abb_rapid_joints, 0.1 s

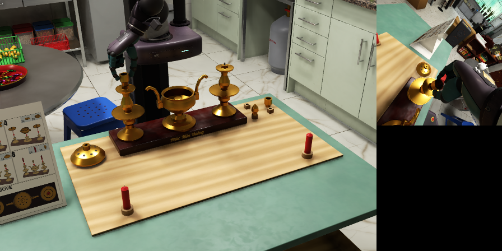R joints -27 22 -55 114 -24 38 81, 426 -229 261, 0 0 -100, 7 -100 0, 20, tips 13 22 124, 16 69 126, 7 45 70, -10 42 62, -22 41 56. Torso joints 728. Base. Camera 1680 -517 809, -80 32 -50, 39 92 -3
MoveAbsJ [-27.4,21.9,-54.7,113.6,-24.5,38.4,81.1], vmax, fine, tool0;
g_MoveTo 19.8;
Set_thumb [12.8,22.2,124.1];
Set_index [16.5,68.8,125.5];
Set_middle [6.9,45.1,69.5];
Set_ring [-10.0,42.2,61.6];
Set_little [-21.8,40.9,55.5];
Set_torso [728.1];
Set_base [0.0,0.0,0.0];

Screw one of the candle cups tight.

MoveAbsJ [-27.4,22.0,-54.7,113.6,-24.4,38.4,81.1], vmax, fine, tool0;
g_MoveTo 12.4;
Set_thumb [-2.1,28.9,124.2];
Set_index [30.8,62.7,125.7];
Set_middle [6.9,45.0,69.2];
Set_ring [-10.0,42.1,61.2];
Set_little [-21.3,41.0,55.1];
